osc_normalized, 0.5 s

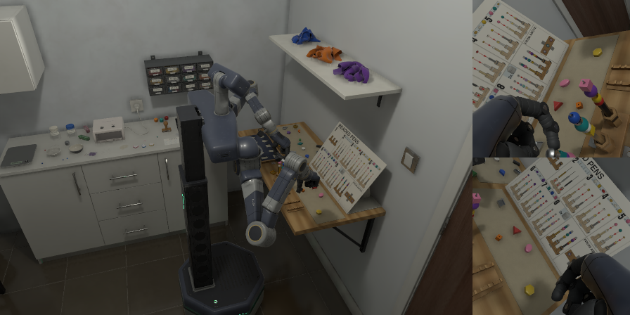R 320 -291 1066, 0 0 -100, 87 49 0, 13, tips 17 27 106, 18 66 108, 6 43 74, -10 40 66, -21 39 59. L 346 31 1017, 0 0 -100, -76 64 0, 0, tips 10 -37 106, 25 -55 109, 7 -44 73, -10 -40 65, -21 -41 59. Base. Camera -297 -1358 2062, 23 79 -57, 96 -28 0

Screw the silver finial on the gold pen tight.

[0.000, 0.000, 0.000, 0.000, 0.000, 0.000, 0.73, 0.000, 0.000, 0.000, 0.000, 0.000, 0.000, 0.000, 0.000, 0.000, 0.000, 0.000, 0.000, 0.000, 0.000, 0.000, 0.000, 0.000, 0.000, 0.000, 0.000, 0.000, 0.89, 0.037, 0.044, 0.006, -0.026, -0.060, 0.007, 0.000, 0.000, 0.000, 0.000, 0.000, 0.000, 0.000, 0.000, 0.000, 0.000, 0.000, 0.000]
